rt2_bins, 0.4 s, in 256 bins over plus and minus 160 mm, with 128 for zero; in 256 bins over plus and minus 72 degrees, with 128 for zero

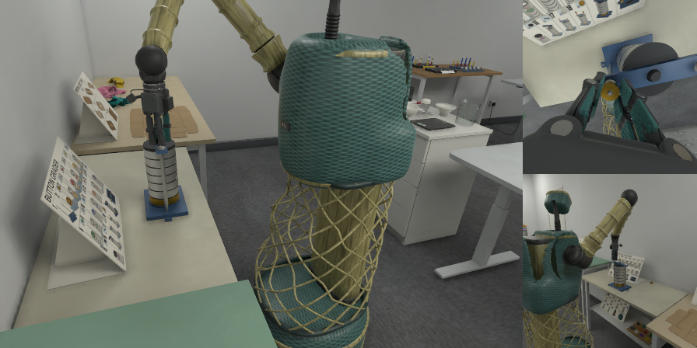R 607 -77 287, -1 2 -100, -62 -78 -1, 27. Base. Camera 812 995 698, -42 -79 -45, -89 45 4

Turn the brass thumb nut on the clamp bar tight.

0 129 128 129 128 128 47 255 128 128 128
